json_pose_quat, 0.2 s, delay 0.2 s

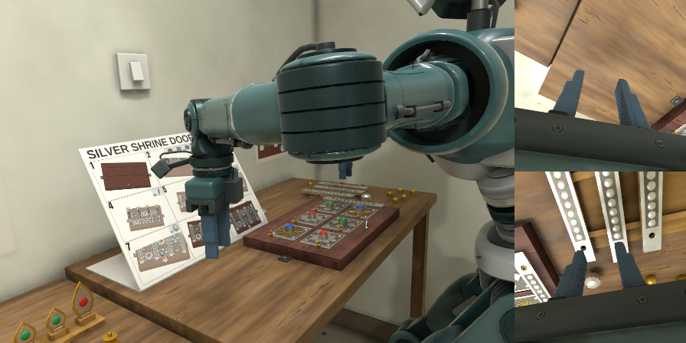R 422 -294 81, 0 0 -100, 1 -100 0, 36. L 330 410 113, 0 0 -100, 34 -94 0, 40. Base. Camera -88 834 359, 60 -77 -21, -80 -60 -5
{"right": {"position": [0.422, -0.294, 0.081], "rotation": [0.001, 1.000, 0.005, 0.000], "gripper": 0.036}, "left": {"position": [0.330, 0.410, 0.113], "rotation": [0.001, 0.985, 0.175, 0.000], "gripper": 0.040}, "base": [0.000, 0.000, 0.000]}

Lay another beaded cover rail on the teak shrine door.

{"right": {"position": [0.465, -0.362, 0.077], "rotation": [0.004, 1.000, 0.005, 0.001]}}
